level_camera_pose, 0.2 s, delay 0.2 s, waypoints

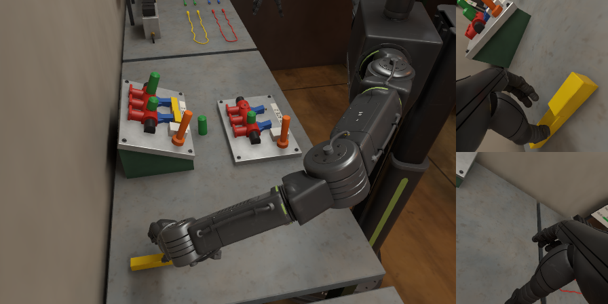R 151 473 1263, 0 100 0, -97 0 23, 81, tips 13 -10 103, 18 89 104, 3 90 105, -11 90 102, -24 88 86. L -147 695 414, -36 93 -7, 18 0 -98, 35, tips 13 -15 105, 20 -64 105, 5 -63 105, -8 -34 56, -18 -33 50. Base. Camera 749, 0 68 73, 100 0 0
R538618566500600500403500523081t500500500i500500500m500500500r500500500l500500500 L463674353464593493518500402035t500500500i500500500m500500500r500500500l500500500 B500500500

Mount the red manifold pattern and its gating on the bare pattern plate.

L464683353464593493518500402014t500487500i500511500m500511500r500500499 B501500501
